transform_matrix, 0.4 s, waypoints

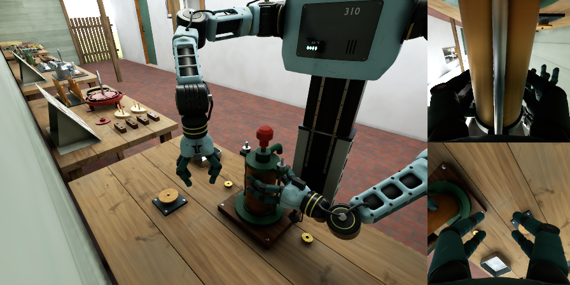R 531 -168 176, 0 0 -100, 72 -70 -1, 45, tips 19 -31 131, 19 31 131, -19 31 131, -19 -31 131. L 407 -43 154, -16 -99 0, 99 -16 0, 76, tips 19 46 131, 19 -46 131, -19 -46 131, -19 46 131. Base. Camera 871 176 566, -66 -56 -51, -63 78 -4
right matrix: 0.696 0.718 -0.003 0.531 0.718 -0.696 0.004 -0.168 0.001 -0.005 -1.000 0.176; gripper: 0.045; thumb: 0.019 -0.031 0.131; index: 0.019 0.031 0.131; middle: -0.019 0.031 0.131; ring: -0.019 -0.031 0.131
left matrix: 0.000 0.986 -0.164 0.407 0.000 -0.164 -0.986 -0.043 -1.000 0.000 0.000 0.154; gripper: 0.076; thumb: 0.019 0.046 0.131; index: 0.019 -0.046 0.131; middle: -0.019 -0.046 0.131; ring: -0.019 0.046 0.131
base: 0.000 0.000 0.000

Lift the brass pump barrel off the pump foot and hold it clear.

right matrix: 0.696 0.718 -0.003 0.530 0.718 -0.696 0.003 -0.167 0.001 -0.004 -1.000 0.176; gripper: 0.046; ring: -0.019 -0.032 0.131
left matrix: 0.001 0.985 -0.170 0.406 0.001 -0.170 -0.985 -0.042 -1.000 0.001 -0.002 0.308; gripper: 0.061; thumb: 0.019 0.008 0.123; index: 0.019 0.010 0.112; middle: -0.019 0.011 0.112; ring: -0.019 -0.011 0.112
